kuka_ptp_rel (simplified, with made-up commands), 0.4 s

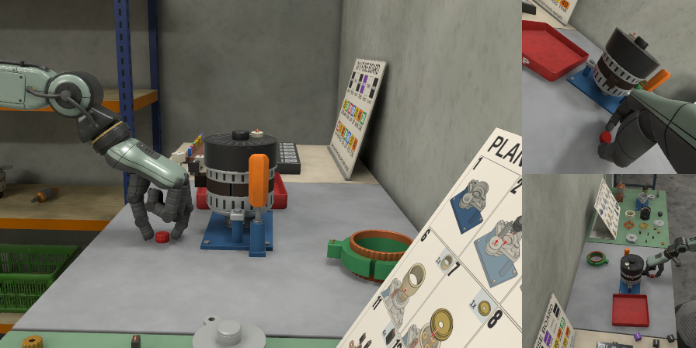R joints 26 -11 95 -3 -46 4, 460 -170 20, 0 0 -100, 88 -48 0, 15, tips 18 32 149, 20 79 150, 8 54 76, -13 52 67. Torso joints 817. Base. Camera 238 -950 323, 45 86 -25, 89 -46 2

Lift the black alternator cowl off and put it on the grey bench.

PTP_REL {A1 0.00, A2 -0.10, A3 0.60, A4 0.01, A5 -0.49, A6 -0.02}
GRIP(17.1)
SET_thumb({thumb_x 0.9, thumb_y -0.3, thumb_z 0.0})
SET_middle({middle_x 0.0, middle_y -0.7, middle_z 10.9})
SET_ring({ring_x 0.0, ring_y -2.9, ring_z 9.7})
